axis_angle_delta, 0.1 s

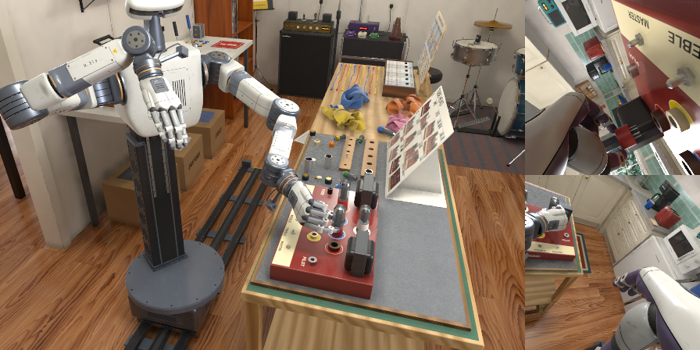R 524 -166 337, 0 0 -100, 100 0 0, 96, tips 15 -12 123, 21 106 124, 4 106 125, -13 107 122, -28 104 102. L 840 110 140, 74 62 -27, -64 77 0, 14, tips 15 -27 124, 15 -67 125, 6 -45 62, -10 -43 55, -22 -42 51. Base. Camera 1423 -538 788, -70 50 -51, 58 82 2

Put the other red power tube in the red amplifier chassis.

right position: 0.0 0.0 0.0
left position: 0.0 0.1 -0.6; rotation: 0.27 0.96 0.00 0.5; gripper: 0.0; thumb: 0.1 -1.1 -0.2; index: 0.1 1.0 -0.3; middle: 0.0 0.0 0.0; ring: 0.0 0.1 0.0; little: 0.1 0.0 0.0
base: 0.0 0.0 0.0
